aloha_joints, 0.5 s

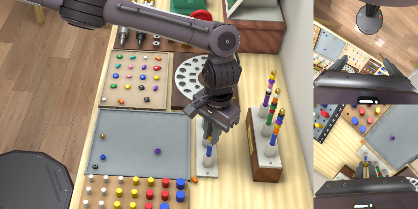R joints 88 49 -123 35 -67 26 62, 533 -578 118, 0 0 -100, -34 94 0, 14. L joints 155 7 -109 116 -46 53 -150, 304 -52 413, 0 0 -100, 0 100 0, 110. Torso joints 858. Base. Camera 85 -1170 922, 32 65 -69, 90 -43 2
[2.706, 0.121, -1.895, 2.024, -0.803, 0.919, -2.620, 1.00, 1.535, 0.848, -2.141, 0.607, -1.174, 0.462, 1.087, 0.13, 0.858, 0.000, 0.000, 0.000]

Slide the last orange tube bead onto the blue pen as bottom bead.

[2.706, 0.121, -1.896, 2.023, -0.803, 0.919, -2.620, 1.00, 1.558, 0.857, -2.139, 0.622, -1.195, 0.454, 1.081, 0.10, 0.858, 0.000, 0.000, 0.000]
